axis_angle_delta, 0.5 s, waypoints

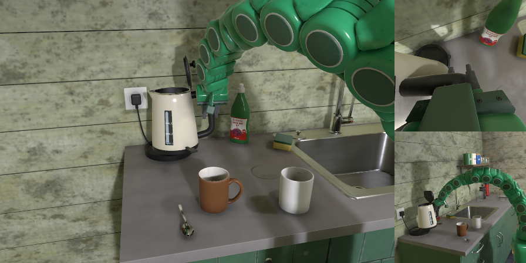R 822 -70 165, 53 -26 -81, -43 -90 1, 28. Camera 0 446 466, 81 -46 -35, -50 -87 -2

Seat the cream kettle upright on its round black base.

position: 1.5 1.6 -0.8; rotation: 0.44 -0.17 -0.88 5.6; gripper: 0.0
